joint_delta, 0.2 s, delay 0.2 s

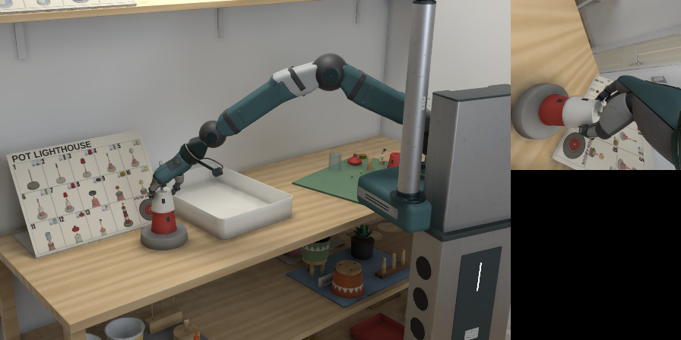R joints -64 53 72 7 -46, 404 673 149, 53 9 -84, -16 99 0, 33, tips 16 13 124, 15 79 125, 6 44 69. Torso joints 610. Base. Camera -1275 1140 833, 86 -39 -33, -41 -91 0

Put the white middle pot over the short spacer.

R500505499496500503t500496500i500503500m500500500 B500500500
